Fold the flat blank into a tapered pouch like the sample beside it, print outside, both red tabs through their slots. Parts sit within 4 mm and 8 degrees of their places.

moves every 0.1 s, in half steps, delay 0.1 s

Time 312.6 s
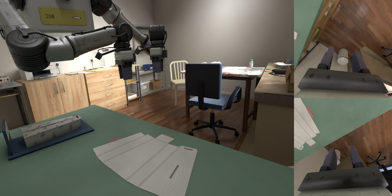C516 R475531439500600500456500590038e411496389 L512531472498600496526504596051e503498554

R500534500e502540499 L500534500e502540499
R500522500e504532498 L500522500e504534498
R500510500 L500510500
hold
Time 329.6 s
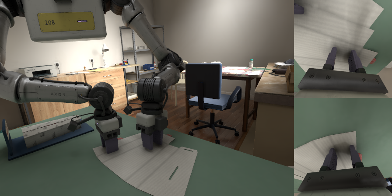C516 R463578381500600500449500586038e384511376 L499577379494600494570509570036e527523460

L506480509504500498500
L514472515505500496500
L520468521506500495500
L527478528507500493500
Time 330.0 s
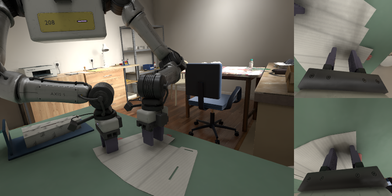C516 R463578381500600500449500586038e385511376 L501573381496600496571506571036e529521460

L528490529507500493500
L522498525
L514500515
L506500509
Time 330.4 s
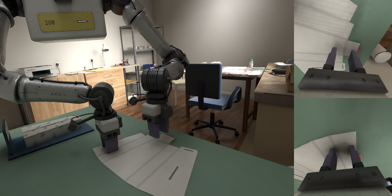C516 R463578381500600500449500586038e384511376 L506570386500600500571500571036e533519463

hold
hold
hold
L518508520498500503514
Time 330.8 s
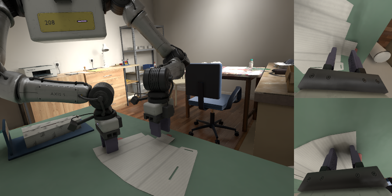C516 R463578381500600500449500586038e384511376 L507570387500600500571500571036e533519464

L534514535494500505500
L532522534
L514528515
L502524501
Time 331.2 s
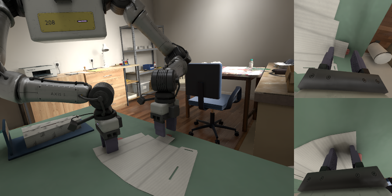C516 R463578381500600500449500586038e384511376 L512573392498600497571504571050e536516471

L500512500
L501504503
hold
hold
hold
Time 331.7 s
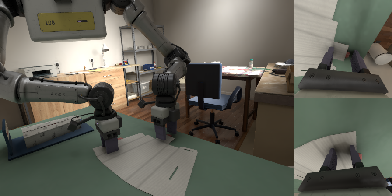C516 R463578381500600500449500586038e385511376 L512576392498600497571504571050e535517471

L500504500499502502500
L499510497
L498512499500502500500
L497512498
L493508495
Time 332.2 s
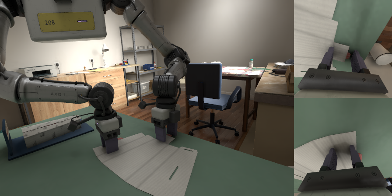C516 R463578381500600500449500586038e384511376 L512577391497600497571505570050e535517471

L490502490
L491500492e501500488
L493498495
L495492497
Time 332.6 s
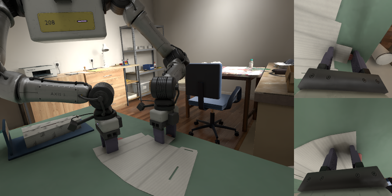C516 R463578381500600500449500586038e384511376 L511578390498600497572504570051e534518469

L495486497
L495484497
L496486499
L504496505
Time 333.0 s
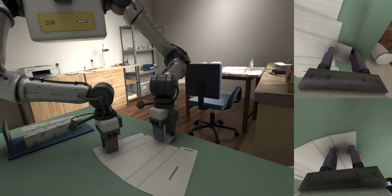C516 R463578381500600500449500586038e384511376 L510576390498600497572504570051e535517469

L509506511
L509516511
L502518504
L494514498
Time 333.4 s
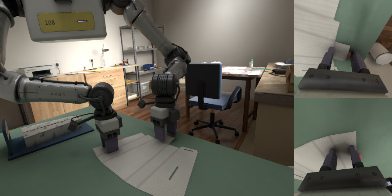C516 R463578381500600500449500586038e384511376 L512576391497600497572504570050e536517470

L490506493
L492496494
L493490495
L495482497498500503500
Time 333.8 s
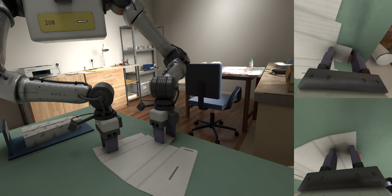C516 R463578381500600500449500586038e384511376 L511578390497600497572504570051e535518469

L493478495495500507500
L493476493493500507500
L491476492493500507500
L491478492493500507500
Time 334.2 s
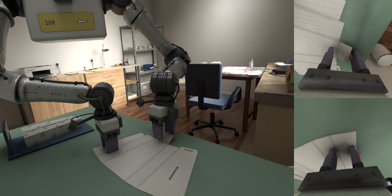C516 R463578381500600500449500586038e384511376 L510574389494600495571508570050e536517469

L490480490494500505500
L486484488
L483488486499500502492
L483496486
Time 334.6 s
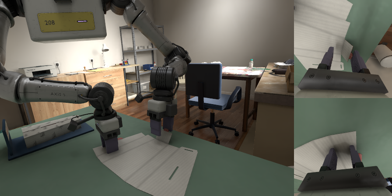C516 R463578381500600500449500586038e384511376 L507569387491599491571513569050e536517469

L485502487499500502486
L485508487500500500500
L483512486
L483516486
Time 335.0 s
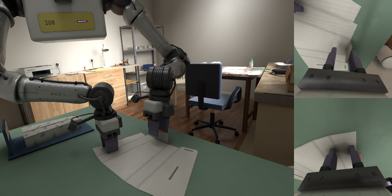C516 R463578381500600500449500586038e384511376 L504569384490599490571514569036e534518466

L483520486
L484524484
L485524487
L490522490503500495500
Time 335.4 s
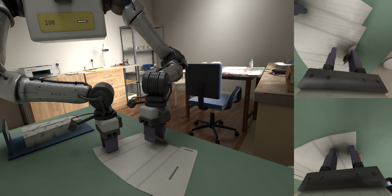C516 R463578381500600500449500586038e384511376 L501573381490599490571514569036e530521463

L493520495507500493500
L497512498506500495500
hold
hold
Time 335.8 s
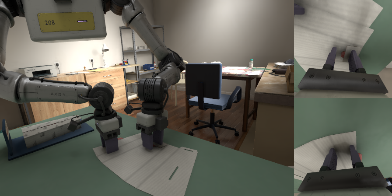C516 R463578381500600500449500586038e385511376 L499577379494600494571509570036e527522459

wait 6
L501500503
L502492504501500498500
L506482509502500497500
L514472515505500496500
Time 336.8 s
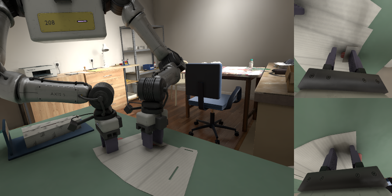C516 R463578381500600500449500586038e384511376 L500576379495600494572508569036e528522459

L521468522506500495500
L526476525507500493500
L528488529507500493500
L522498525
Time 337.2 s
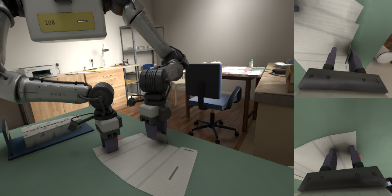C516 R463578381500600500449500586038e384511376 L504570384499600499572502570036e531520461

L516500516
hold
L501500503
hold
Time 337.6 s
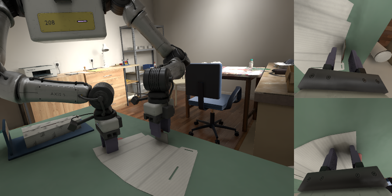C516 R463578381500600500449500586038e384511376 L507570386500600500572500570036e533518464

hold
hold
L515504486500508500500
L529506469500520500504
L536506455499530502500
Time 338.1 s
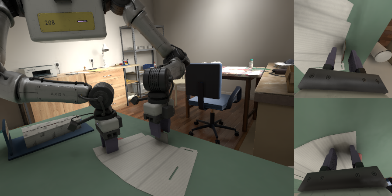C516 R463578381500600500449500586038e385511376 L507570386500600500573500568036e534518463

L536508455499536502507
L531508458499538502500
L523508467499538502504
L517506473499540502500
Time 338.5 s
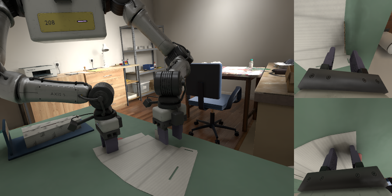C516 R463578381500600500449500586038e384511376 L515572376499600500587501549043e535515455

L514508476499540502503
L514506476499538502500
L510508478500538500500
L509506480500540500500
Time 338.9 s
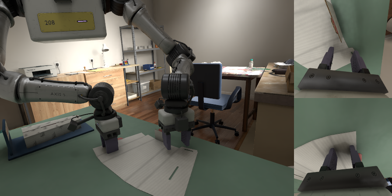C516 R463578381500600500449500586038e384511376 L518573371497600499597503523049e536513450

L508508481502540501505
L511506481501538503500
L511506481499538502503
L511506481500540500500
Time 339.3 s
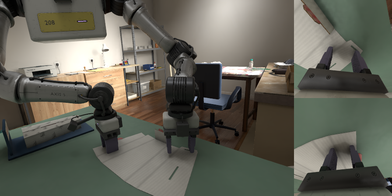C516 R463578381500600500449500586038e384511376 L520575366497600501600504495054e536511444

L509506480500540500503
L509508480500538500500
L511508481499536502500
L505510489499524502500
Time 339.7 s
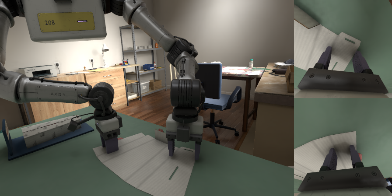C516 R463578381500600500449500586038e384511376 L522576362497600501595504468060e536509439

L502510497500510500500
L501510503
L501508503
hold
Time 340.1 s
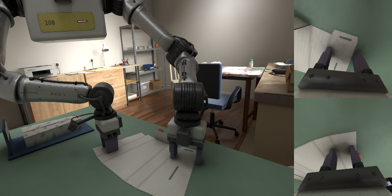C516 R463578381500600500449500586038e384511376 L523578360496600502590504458060e535509437

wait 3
L499502504
L494502508
L489502512
L489500512
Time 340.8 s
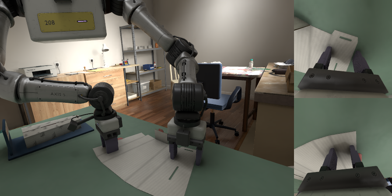C516 R463578381500600500449500586038e384511376 L523578360497600502590504458060e535509438

L494498508
L494494505
L495492504
L501498498
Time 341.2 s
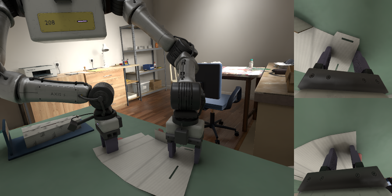C516 R463578381500600500449500586038e384511376 L522577362497600501591503458061e535509439

L507504493
L506508492
L504508498
L494506505
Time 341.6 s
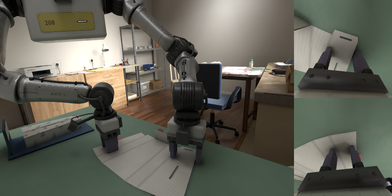C516 R463578381500600500448500586038e384511376 L523578360496600502591504458060e535509438

L489502512
L489498512
L494492508
L494488505
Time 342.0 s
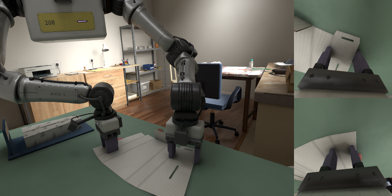C516 R463578381500600500448500586038e384511376 L522578361497600501591503458061e535510439

L494484505
L494482505502502501500
L493480507502504501500
L492480509502506501500
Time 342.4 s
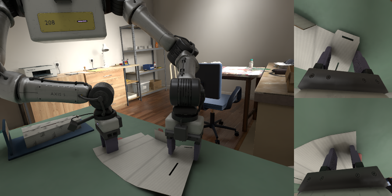C516 R463578381500600500448500585038e384511376 L522574362497600501591503458061e536509439

L489478512501508503500
L486478513501512503500e517486507
L484478516502514501500e515486506
L483480517502514504500
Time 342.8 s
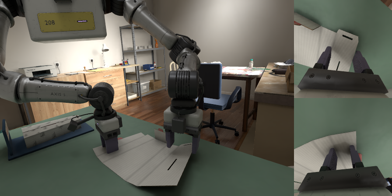C516 R463578381500600500448500585038e384511376 L521570363497600501588503453061e539507441

L484482516504512505500
L488488511504510505500
hold
L494500505
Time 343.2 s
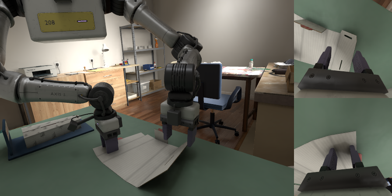C516 R463578381500600500448500585038e384511376 L519566365496600503584505446061e541505442

hold
hold
hold
L493502510508502510500
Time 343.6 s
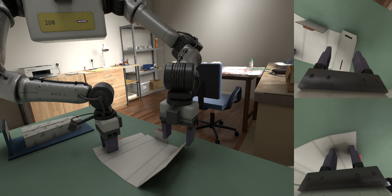C516 R463578381500600500448500585038e384511376 L518565366495600503584506446061e541505442

L490504518512504518500
L488506518514506522500
L486508517514506522500
L484510516515506520500
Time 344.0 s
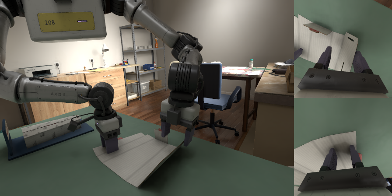C516 R463578381500600500448500585038e384511376 L517566368486599510581517444060e541505442

L483510517515506520500
L481512516515508520500
L480510518514508519500
L484502516511504515500
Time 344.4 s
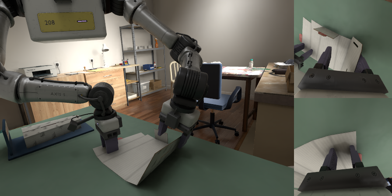C516 R463578381500600500448500585038e384511376 L514568371472594521575535444060e539506440

L488494511508502510500
L489486509504500505500
L488484511
L484484513501500498500
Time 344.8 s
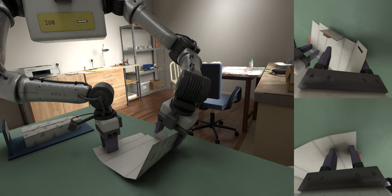C516 R463578381500600500448500585038e384511376 L511567373466590527571543444061e538507440

L483488515499500497500
L483488515496500495500
L481488516495500494500
L480490518495500494500
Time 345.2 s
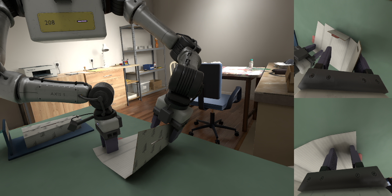C516 R463578381500600500448500585038e384511376 L508564375468591525572541444060e540506442

L478492519495500494500
L478496519495500494500
L478498519495500494500
L479502517494500491500
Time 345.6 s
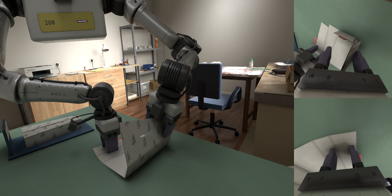C516 R463578381500600500448500585038e384511376 L504562379472594521574535442060e541507446

L483504515494500491500
L485506511495500494500
L488508511495500494500
L489510509494500491500
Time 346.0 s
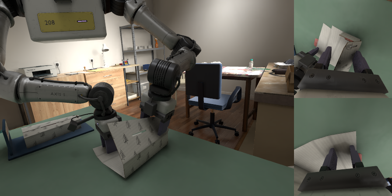C516 R463578381500600500448500585038e384511376 L500562381478596517576528441060e541507449

L493510507494500491500
L494510505493500493500
L495512507495500494500
L495512507496500495500
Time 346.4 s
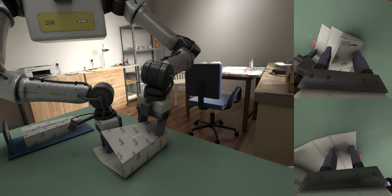C516 R463578381500600500448500585038e384511376 L499564382484598512577520440061e541508450

L495512507497502493500
L495510507497502493500
L495510507498500496500
L497508505497500498500
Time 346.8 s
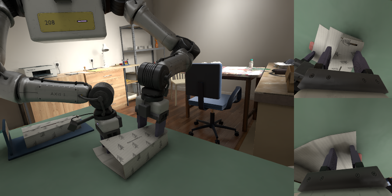C516 R463578381500600500448500585038e384511376 L498565383489599509578514439061e541509451

hold
L498504503501500498500
L501502503
hold
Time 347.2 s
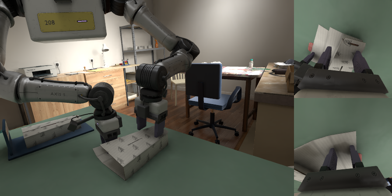C516 R463578381500600500448500585038e384511376 L498566383491599507578512439060e541509451

hold
hold
L501504503498500499500
L502506501496500495500
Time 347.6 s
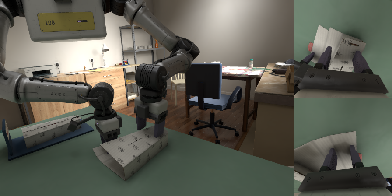C516 R463578381500600500448500585038e384511376 L498566383491599507578512439060e541509451

L502508501496500495500
L499510502496500495500
L499510502498500496500
L499508502
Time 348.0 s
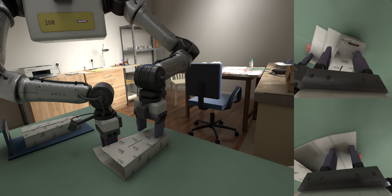C516 R463578381500600500448500585038e384511376 L498567383494600505578507438060e540509452

L501508503500500500500
L501508503500500500500
hold
hold
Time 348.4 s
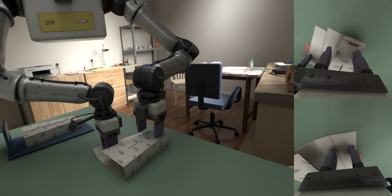C516 R463578381500600500448500585038e384511376 L498568383496600503579505438060e540510452

R499504502 L501492498504500505497
R499498502 L502478494507500507489
R501490506 L502478482513500516500
R503482509498500499503 L501488474519500525480
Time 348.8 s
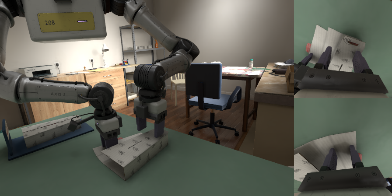C516 R463578381500600500448500586038e384511375 L498566383494600505578508439060e541509451

R507486515 L503496468523500530500
R508494520498502499506 L503500468524500531489
R509500526498502499500 L503500468523500530500
R509502526497500498504 L503500468523500530491
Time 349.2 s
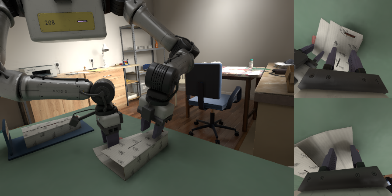C516 R464576384501600499449501586044e385511376 L499564377475595520574532442032e538509444

R510502524 L503500468524500529500
R510502524498500499500 L504502469522500528495
R508502520498502499500 L504510473519500522500
R508504517 L506518480513500516500
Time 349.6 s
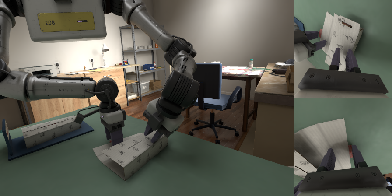C516 R466576389502600497449503586048e387513378 L499564370456583535565556449018e532509433

R504502512498500499500 L504520488506500509500
R503500507498500499503 L503516495
L503510499
hold
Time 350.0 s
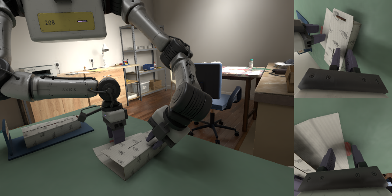C516 R467576392502600496449505586048e388513379 L500568367449576539560564453018e528509428

hold
hold
hold
hold
R500504500 L496504502
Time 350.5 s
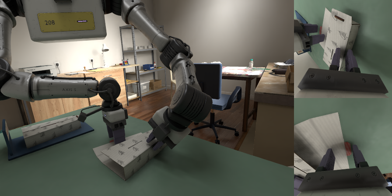C516 R467576392503600496449505586051e388513379 L501568368449577539560564452018e528509428

R500508500 L493508503
R500510500 L493512503
R500510500 L497512501
R500508500 L500510500
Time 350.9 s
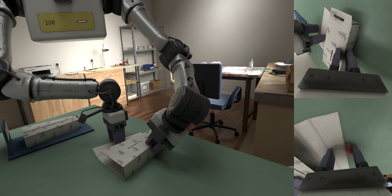C516 R468578392503600496449505586051e388514380 L500570368449577539560564452019e527510428

R500506500 L498512499
R503504492 L497512501
R506502487 L496510502
R507500486
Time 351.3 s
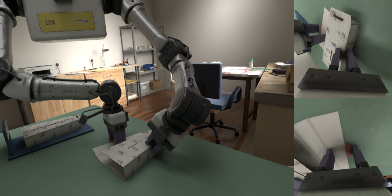C516 R468578391502600497449504586051e388514380 L500570368449576540560565453019e526510427

R504498491e505492493
R503494492e504492491 L495512504
R503490492
R500494500
